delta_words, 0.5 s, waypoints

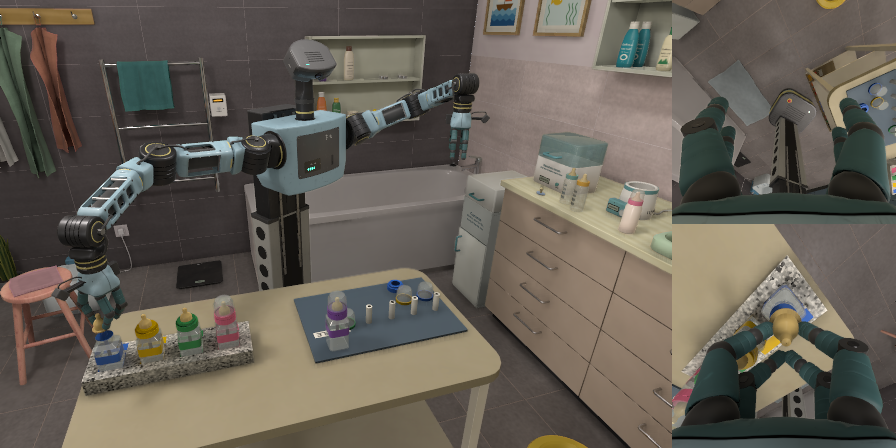R -526 600 784, 0 100 0, -90 0 44, 21, tips 19 -17 130, 19 20 130, -19 7 131, -19 -4 130. L 420 387 1433, 0 100 0, -21 0 -98, 112, tips 19 66 131, 19 -66 131, -19 -66 131, -19 66 131. Base. Camera 757, 0 42 91, 100 0 0

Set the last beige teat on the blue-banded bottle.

R right 3 down 18 near 1 close 15t500507497i500488496m500488494r500512494 L right 1 tipaway 0 B500500500
